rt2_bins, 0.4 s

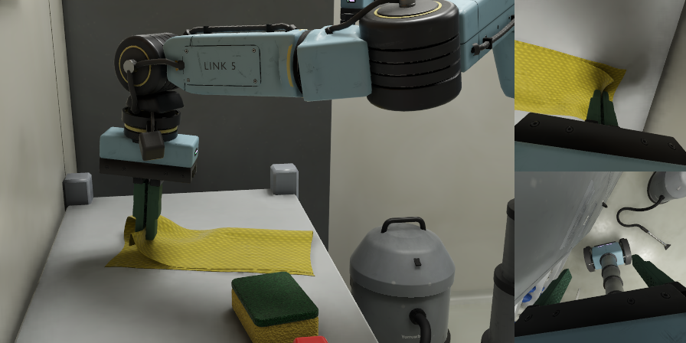R 356 12 1133, 0 0 -100, 0 -100 0, 110. L 312 637 991, 8 5 -99, 83 55 10, 2. Camera -294 1190 1314, 59 -76 -29, -79 -61 -1

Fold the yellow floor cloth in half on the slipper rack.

0 128 128 128 128 128 128 0 127 128 129 130 127 128 250
